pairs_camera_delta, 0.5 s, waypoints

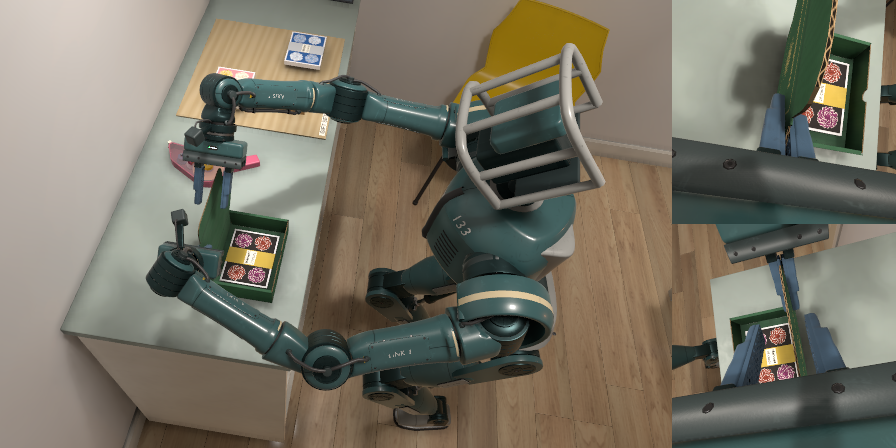R -244 -48 1044, -15 95 28, -99 -16 1, 40. L -268 53 1086, 3 -14 99, 99 16 -1, 2. Camera 1103, 9 -55 -83

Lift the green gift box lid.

R: position x=+34 y=+11 z=+8 | L: position x=+1 y=+1 z=-1 rotation rx=+0.1 ry=-0.5 rz=+0.3 grip=-2
